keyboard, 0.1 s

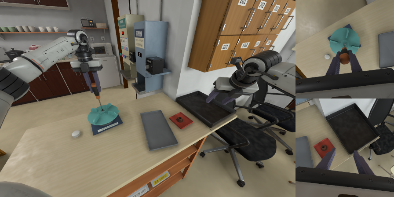R 362 301 425, 11 87 49, 97 0 -23, 66. L -304 278 507, 0 100 0, 99 0 16, 28. Base. Camera 531, 0 56 83, 100 0 0

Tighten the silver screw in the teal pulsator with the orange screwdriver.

L> e11 x10
